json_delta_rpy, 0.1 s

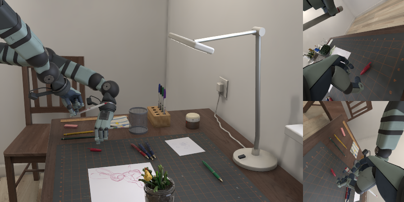R 468 -99 154, 33 -18 -93, 37 93 -5, 0, tips 14 31 89, 17 44 91, 5 38 53, -9 36 47. L 548 -86 39, -3 2 -100, 34 94 1, 16, tips 14 -19 90, 14 -60 91, 5 -36 62, -9 -33 55. Camera 463 -1209 563, 23 92 -31, 97 -24 1

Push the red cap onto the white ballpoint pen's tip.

{"right": {"position": {"x": 0.0, "y": 4.5, "z": 0.6}, "rotation": {"roll": -0.4, "pitch": -0.5, "yaw": 0.8}}, "left": {"position": {"x": 0.3, "y": -0.3, "z": -1.6}}}
